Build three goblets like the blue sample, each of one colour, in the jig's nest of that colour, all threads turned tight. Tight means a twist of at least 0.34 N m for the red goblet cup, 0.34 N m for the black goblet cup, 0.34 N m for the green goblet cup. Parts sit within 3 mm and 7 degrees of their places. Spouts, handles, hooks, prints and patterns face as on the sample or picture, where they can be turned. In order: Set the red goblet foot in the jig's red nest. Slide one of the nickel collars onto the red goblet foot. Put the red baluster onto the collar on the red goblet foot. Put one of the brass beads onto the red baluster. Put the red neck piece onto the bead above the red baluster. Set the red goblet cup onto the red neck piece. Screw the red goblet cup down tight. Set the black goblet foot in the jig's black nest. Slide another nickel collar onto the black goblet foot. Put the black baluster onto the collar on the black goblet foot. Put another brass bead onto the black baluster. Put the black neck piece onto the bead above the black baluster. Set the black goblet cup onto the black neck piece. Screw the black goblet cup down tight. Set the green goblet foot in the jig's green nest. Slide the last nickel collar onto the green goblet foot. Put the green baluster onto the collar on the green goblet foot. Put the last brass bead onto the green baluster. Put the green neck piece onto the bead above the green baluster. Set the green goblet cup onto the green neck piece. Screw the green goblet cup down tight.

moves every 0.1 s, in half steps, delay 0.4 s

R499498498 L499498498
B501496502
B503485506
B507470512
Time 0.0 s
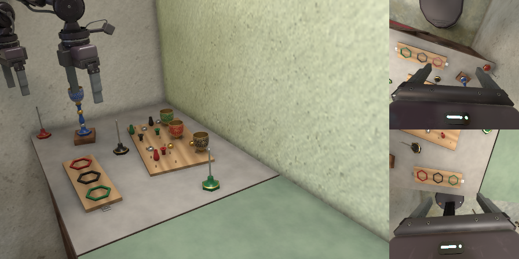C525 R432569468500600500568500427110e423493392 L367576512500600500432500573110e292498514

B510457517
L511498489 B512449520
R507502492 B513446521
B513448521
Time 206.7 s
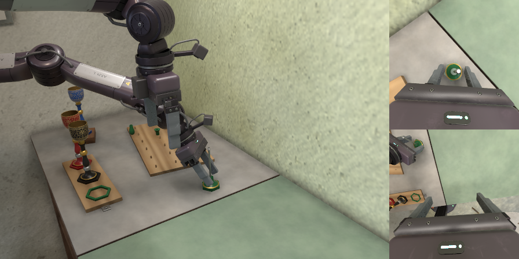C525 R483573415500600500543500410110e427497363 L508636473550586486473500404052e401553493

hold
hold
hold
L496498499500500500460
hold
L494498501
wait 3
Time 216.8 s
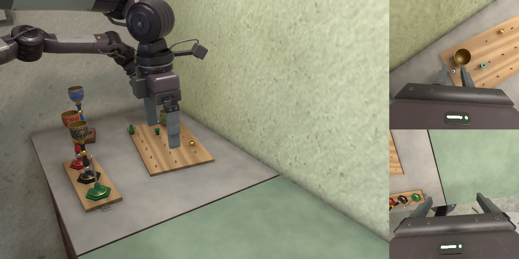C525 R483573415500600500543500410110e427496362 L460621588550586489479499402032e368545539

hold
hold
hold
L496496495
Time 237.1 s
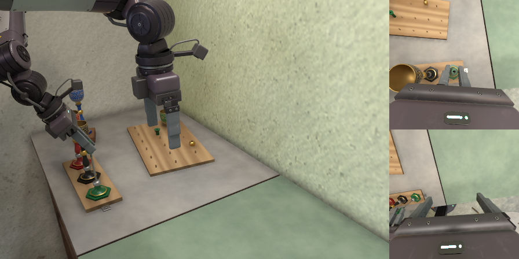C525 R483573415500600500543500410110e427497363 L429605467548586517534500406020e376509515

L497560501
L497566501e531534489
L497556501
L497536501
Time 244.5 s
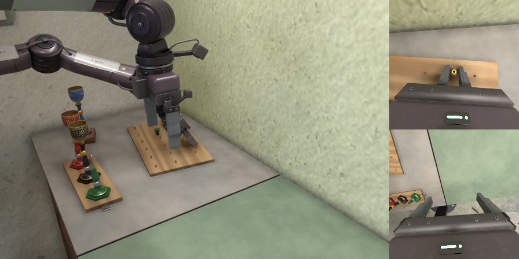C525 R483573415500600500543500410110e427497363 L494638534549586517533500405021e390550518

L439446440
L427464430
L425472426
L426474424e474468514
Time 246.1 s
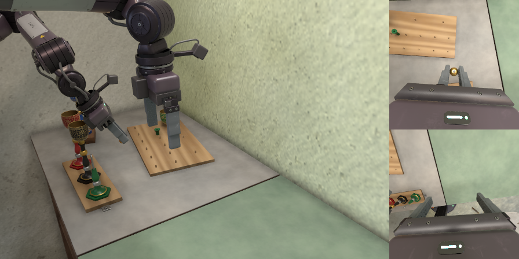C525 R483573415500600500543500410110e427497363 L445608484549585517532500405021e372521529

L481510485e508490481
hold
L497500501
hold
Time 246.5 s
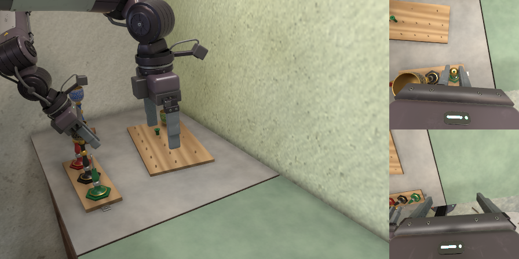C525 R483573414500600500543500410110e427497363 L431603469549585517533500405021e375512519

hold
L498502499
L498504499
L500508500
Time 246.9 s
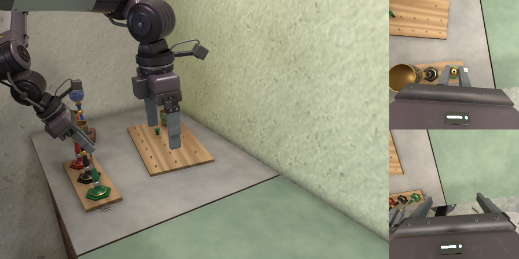C525 R484573415500600500543500410110e427497363 L429605467549586517533500406021e376510517

L499510502
L497514501
L496520499
L497530501
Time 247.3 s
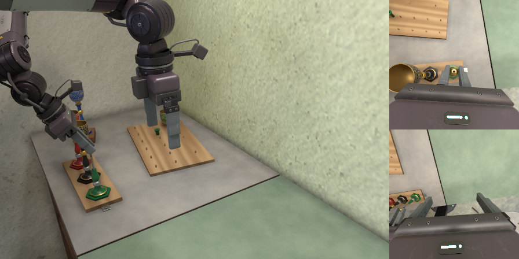C525 R483573415500600500543500410110e427497363 L429605467549586517533500405021e376511517

L497540501
L497538501
L497530501
L497516501
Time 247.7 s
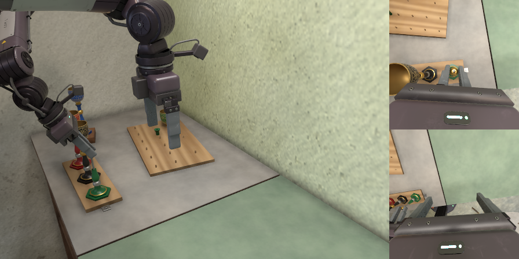C525 R483573415500600500543500410110e427497363 L429609467549586517533500405021e378513516

hold
hold
L497500501500500500512
hold
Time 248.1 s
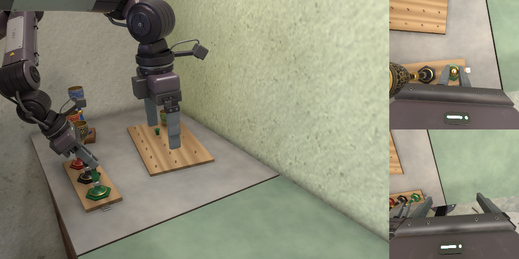C525 R484573415500600500543500410110e427497363 L429617467549586517533500406021e382517515

hold
hold
hold
hold
hold
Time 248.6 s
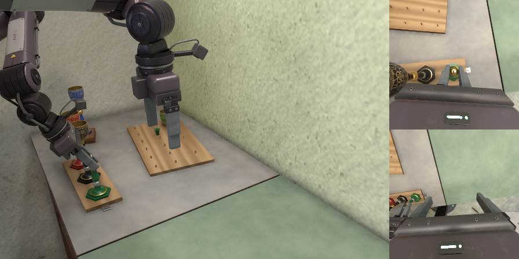C525 R483573415500600500543500410110e427497363 L429618467549586517533500405021e382518515

hold
L497474501
L497448501
L497424501e463458509
L501408510500498500500
L509418537500496500500
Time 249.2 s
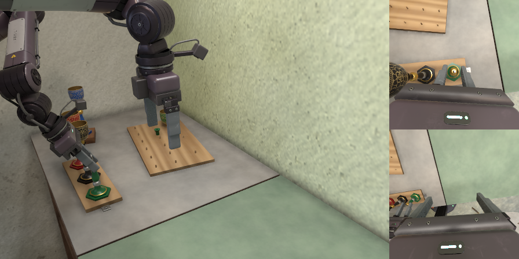C525 R483573415500600500543500410110e427497363 L429618467549586517533500406033e382518515

L519442568500496500500
L529468589500494500500
L533490599500492500500
L533500602500492500500
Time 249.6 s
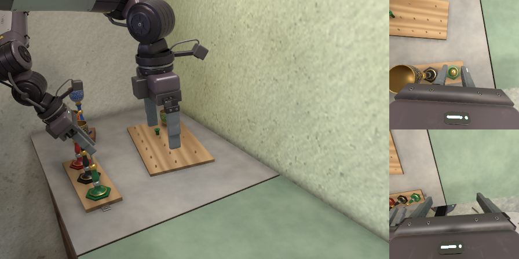C525 R483573415500600500543500410110e427497363 L430602468549586517533500406033e374509517

L532500600501494498500e461522537
L530498599501494498500
L530496599500492500500
L532500600500492500500
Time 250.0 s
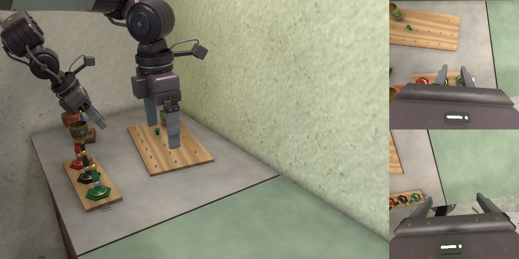C525 R483573415500600500543500410110e427497363 L435594483548586519537500407033e362511529

L534500600501492498500
L533498599501492498500
L531498598500494500500e498510506
L531500598500494500500
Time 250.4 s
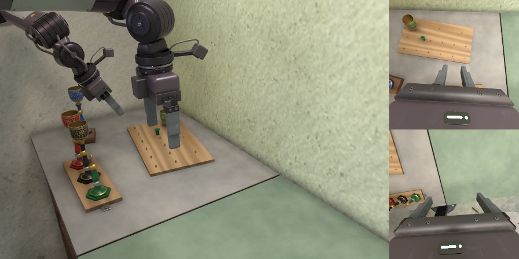C525 R483573415500600500543500410110e427497363 L442595506547586521541500409033e354516537

L532504596501492498500
L532520593501492498500
L529536587501494498500e527538506
L521554569501496498500e526546508
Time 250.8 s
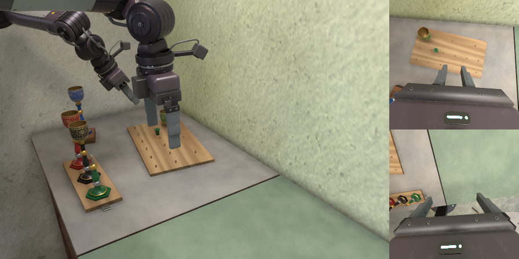C525 R483573415500600500543500410110e427497363 L451595531545586524547500412033e351520540

L514566550500496500500
L511574531
L506576516501498498500
L501566506
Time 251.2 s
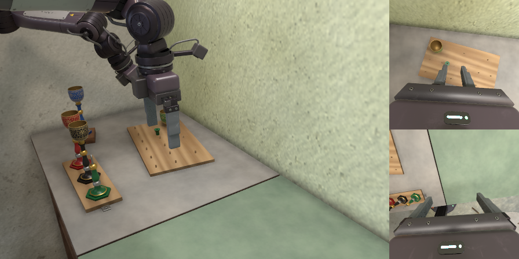C525 R483573415500600500543500410110e427497363 L458599552544586526552500414033e355525541

L498550499
L497526498
L498506499
hold
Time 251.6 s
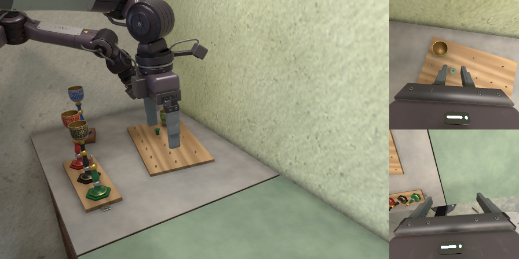C525 R483573415500600500543500410110e427497363 L461616561543586527553500415033e359534542

hold
hold
hold
hold
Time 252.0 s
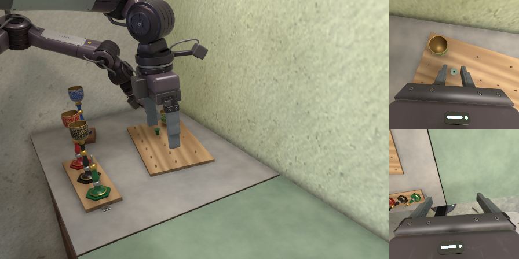C525 R483573415500600500543500410110e427497363 L461623561544586527554500416033e360537542

hold
L499496497
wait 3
L497518498
L498536496
L499544497
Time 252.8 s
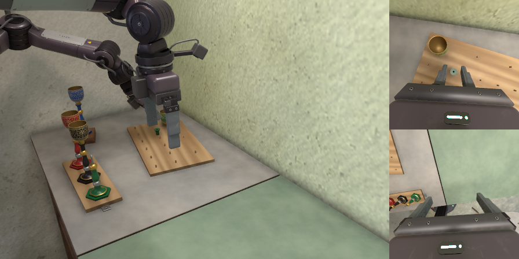C525 R483573415500600500543500410110e427497363 L462623561544586527554500416033e360537542

L499542497
L499534497
L498522499
L497512498
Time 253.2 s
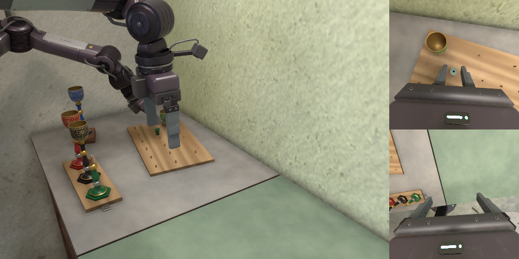C525 R483573415500600500543500410110e427497363 L462627561544586527554500416033e361539542

L497502498
hold
hold
L498498499500500500483
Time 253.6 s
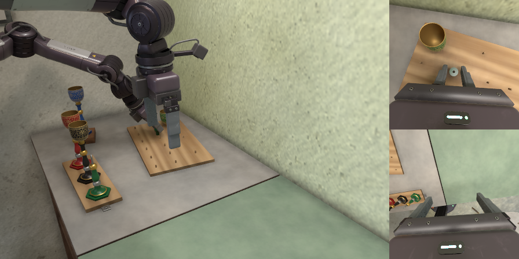C525 R483573415500600500543500410110e427497363 L462635560544586527554500416033e363543542

hold
hold
hold
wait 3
L498498499500500500494
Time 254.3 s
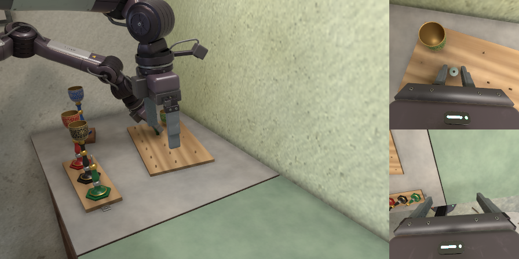C525 R483573415500600500543500410110e427497363 L462636560544586527554500416026e363543542

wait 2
L497474498
L497446498
L496418492
L493404478500502500500
L484410456500504500500
L474430430500508500500
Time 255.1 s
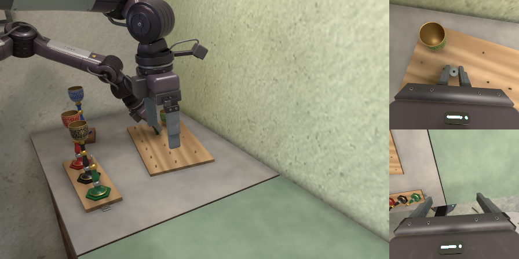C525 R483573415500600500543500410110e427497363 L462635560543586527554500416021e363542542

L467454413502510501500
L464472402502510501500
L464484399500510500500e496480495
L463486396499510502500
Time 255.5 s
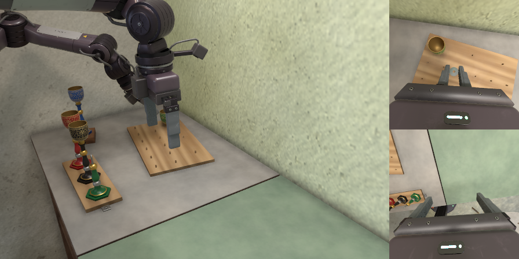C525 R483573415500600500543500410110e427497363 L460615555544586526552499415021e357534543

L463486396499512502500
L463486396500512500500
L463488396500512500500
L463486396499510502500
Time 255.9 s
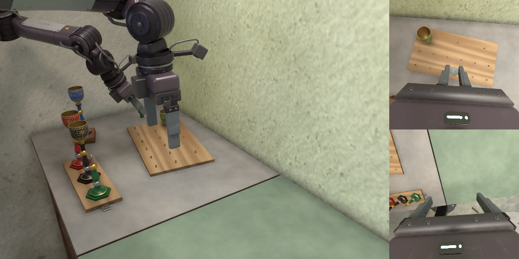C525 R483573415500600500543500410110e427497363 L453608535546585524545500411021e353529543

L462486398499510502500
L462486398500512500500e533474472
L463486396500512500500e539472466
L463486396500510500500e545474461
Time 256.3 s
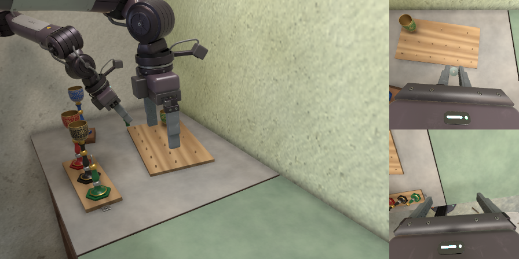C525 R483573415500600500543500410110e427497363 L446605515548585520538500408021e354526541

L464488399500510500500e546472456
L467490406499510502500e542464448
L473502429499508502500e530464451
L482514455500506500500e523480465
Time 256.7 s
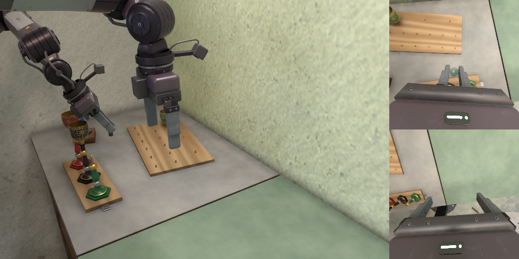C525 R483573415500600500543500410110e427497363 L438602492549586516530500405021e362520535

L490512479
hold
hold
L496498502498500499500
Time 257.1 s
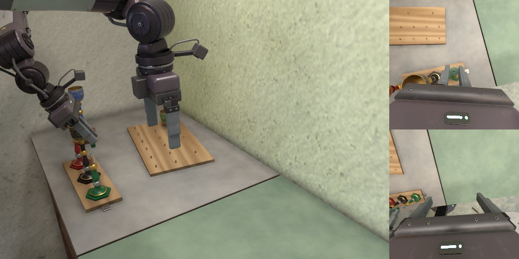C525 R483573415500600500543500410110e427497363 L431600471550586512523500403021e371512524

hold
hold
hold
hold
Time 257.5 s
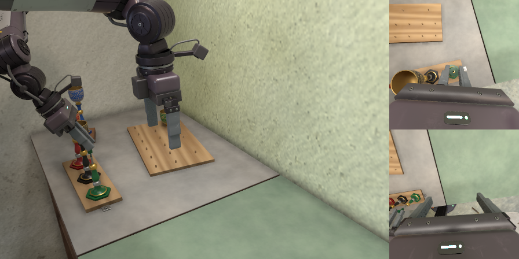C525 R484573415500600500543500410110e427497363 L429602467550586511521500402021e373512521

hold
L499498502
hold
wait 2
L497502501
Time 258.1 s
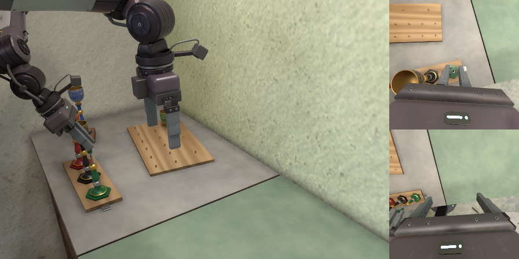C525 R483573415500600500543500410110e427497363 L429602467550586511521500402021e372512522

L497506501
L497508501
L497510501
L497514501
L498518499
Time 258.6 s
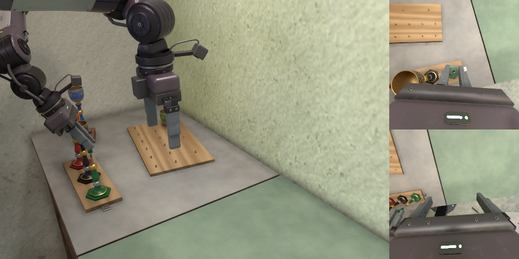C525 R483573415500600500543500410110e427497363 L429603467550586511521500402021e372512522

L498520499
L496522499
L496520499
L497516501
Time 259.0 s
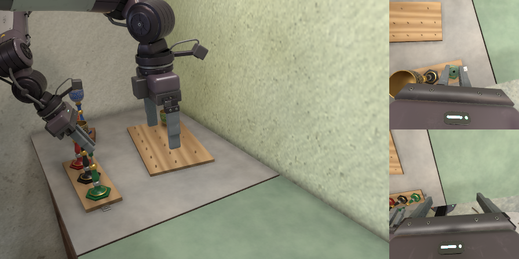C525 R483573415500600500543500410110e427497363 L429605467550586511521500402021e373513522

L497508501
hold
hold
hold
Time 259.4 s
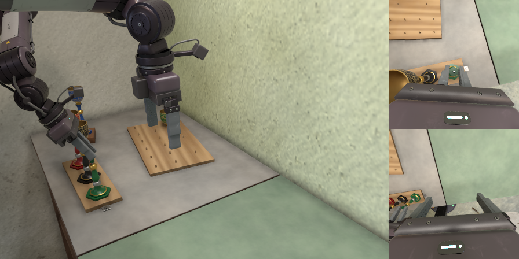C525 R483573415500600500543500410110e427497363 L429610467550586511521500402021e376516521

L497502501500500500511
hold
hold
hold
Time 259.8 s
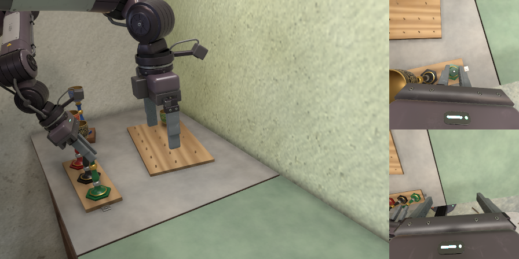C525 R483573415500600500543500410110e427497363 L429611467551585511521500402021e376517521

hold
hold
hold
hold
L497474501500500500539
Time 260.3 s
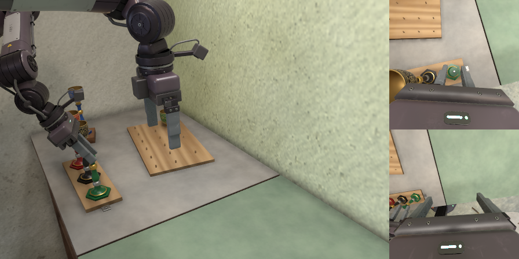C525 R483573415500600500543500410110e427497363 L429612467551585511521500402032e377517521

L499448504
L505428518500498500500
L511424538500496500500e447472522
L521448567500492500500
L529476589500490500500
L534494600500490500500
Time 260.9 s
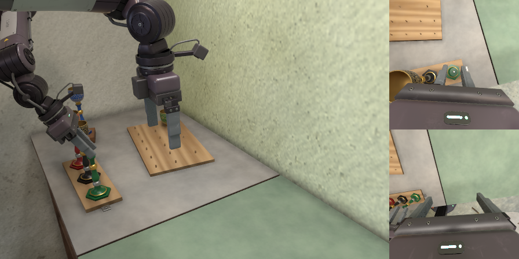C525 R484573415500600500543500410110e427497363 L429608467551585511521500402032e374514522

L535500603500490500500
L533500602500490500500
L533498599500490500500
L533498599501488498500e480514516
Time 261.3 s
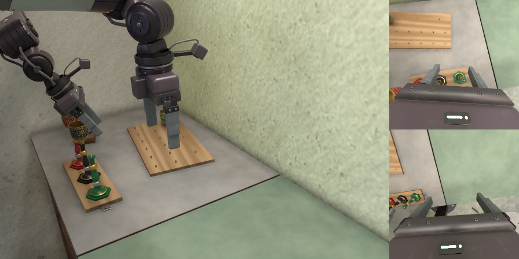C525 R483573414500600500543500410110e427497363 L434595481550586514527500404071e362512530

L534498600501488498500
L534496600501490498500
L534498600500490500500
L534500600500488500500
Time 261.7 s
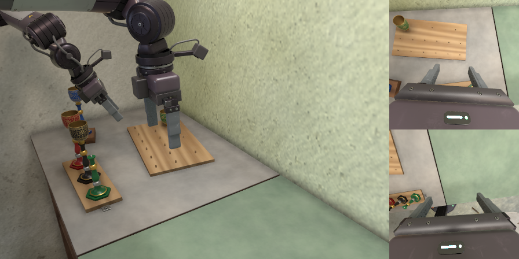C525 R483573415500600500543500410110e427497363 L441595501548586516533499406071e354518538

L534498597501488498500
L534498597501490498500
L534498597502490501500e527506492
L534498597500490500500e535504487
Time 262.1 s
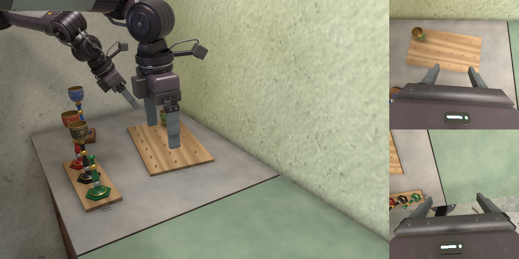C525 R483573415500600500543500410110e427497363 L450595523547586520541500409071e351521541

L534498597501490498500
L534506597501488498500
L532518593501488498500
L529536579501492498500
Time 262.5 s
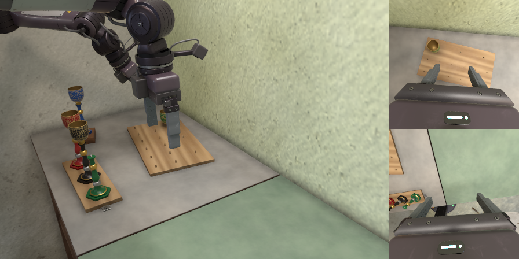C525 R483573415500600500543500410110e427497363 L459595549544586525549500413071e354523540

L523554563500494500500
L513568542502494501500
L506574523
L502566508
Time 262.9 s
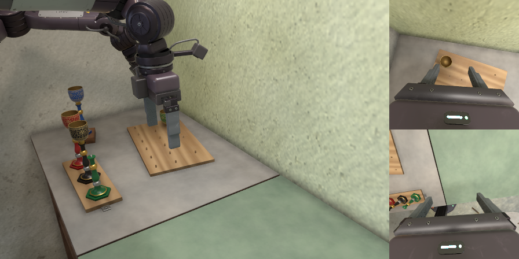C525 R483573415500600500543500410110e427497363 L467597571543586528556499417071e363527537

L499552502
L498528499
hold
hold
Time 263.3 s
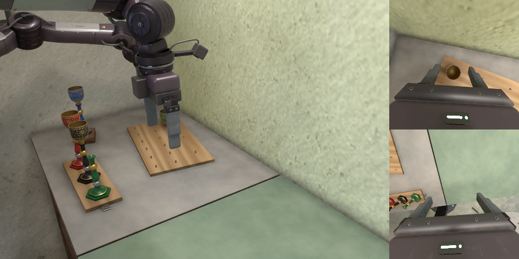C525 R483573415500600500543500410110e427497363 L471612582541586530559500419071e372537535

L496498495
hold
L497500498
L498516496
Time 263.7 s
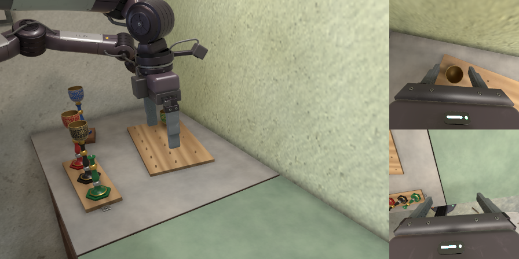C525 R483573415500600500543500410110e427497363 L471619582541586531559500420071e373541535

L497536493
L499546494
L498546496
L497538498
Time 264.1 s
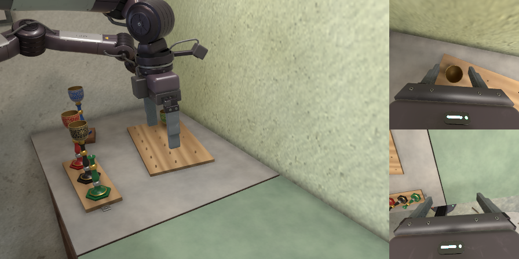C525 R483573415500600500543500410110e427497363 L471619582541586531559500419071e373541535

L497526498
L497512498
hold
hold
